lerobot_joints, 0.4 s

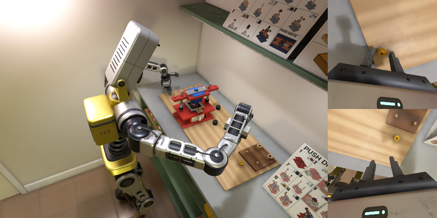R joints 85 47 -78 83 86 -98 5, 512 -280 184, 0 0 -100, 50 -86 0, 40. L joints 77 68 -98 84 91 -56 -15, 486 402 37, 22 -13 -97, -50 -87 1, 40. Torso joints 474. Base. Camera -76 -742 987, 30 68 -66, 91 -41 0
{"right_j1.pos": 85.2, "right_j2.pos": 47.3, "right_j3.pos": -77.9, "right_j4.pos": 83.0, "right_j5.pos": 85.6, "right_j6.pos": -97.8, "right_j7.pos": 4.8, "right_grip.pos": 36, "left_j1.pos": 77.3, "left_j2.pos": 68.0, "left_j3.pos": -97.6, "left_j4.pos": 84.5, "left_j5.pos": 91.2, "left_j6.pos": -55.9, "left_j7.pos": -14.6, "left_grip.pos": 37, "t1.pos": 474.1, "forward.pos": 0.0, "left.pos": 0.0, "turn_left.pos": 0.0}

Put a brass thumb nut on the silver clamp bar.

{"right_j1.pos": 85.2, "right_j2.pos": 47.3, "right_j3.pos": -77.9, "right_j4.pos": 82.9, "right_j5.pos": 85.6, "right_j6.pos": -97.8, "right_j7.pos": 4.8, "right_grip.pos": 36, "left_j1.pos": 76.5, "left_j2.pos": 67.9, "left_j3.pos": -97.7, "left_j4.pos": 84.2, "left_j5.pos": 91.1, "left_j6.pos": -54.9, "left_j7.pos": -14.7, "left_grip.pos": 37, "t1.pos": 474.1, "forward.pos": 0.0, "left.pos": 0.0, "turn_left.pos": 0.0}
